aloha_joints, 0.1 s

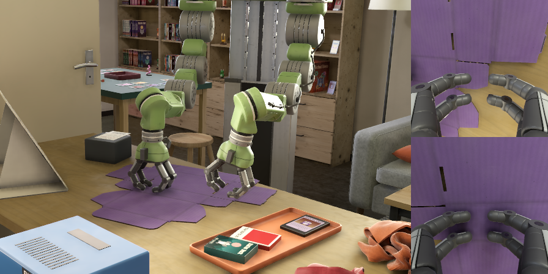R joints -10 27 30 44 137 124 61, 617 -100 760, 1 0 -100, 7 100 0, 23, tips 18 -20 130, 18 20 130, -18 19 130, -18 -20 130. L joints -1 30 31 40 149 128 44, 633 130 794, -2 -24 -97, 8 97 -24, 24, tips 18 20 131, 18 -20 131, -18 -20 131, -18 20 131. Torso joints 621. Base. Camera 1928 592 1283, -90 -36 -24, -38 92 2
[-0.015, 0.531, 0.538, 0.707, 2.595, 2.227, 0.765, 0.19, 0.018, 0.020, 0.131, 0.018, -0.020, 0.131, -0.018, -0.020, 0.131, -0.018, 0.020, 0.131, -0.181, 0.468, 0.516, 0.763, 2.386, 2.161, 1.073, 0.19, 0.018, -0.020, 0.130, 0.018, 0.020, 0.130, -0.018, 0.019, 0.130, -0.018, -0.020, 0.130, 0.621, 0.000, 0.000, 0.000]

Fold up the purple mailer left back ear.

[-0.015, 0.539, 0.525, 0.702, 2.601, 2.215, 0.770, 0.19, 0.018, 0.020, 0.131, 0.018, -0.020, 0.131, -0.018, -0.020, 0.131, -0.018, 0.020, 0.131, -0.181, 0.470, 0.499, 0.759, 2.398, 2.143, 1.084, 0.20, 0.018, -0.021, 0.132, 0.018, 0.021, 0.132, -0.018, 0.021, 0.132, -0.018, -0.021, 0.132, 0.620, 0.000, 0.000, 0.000]
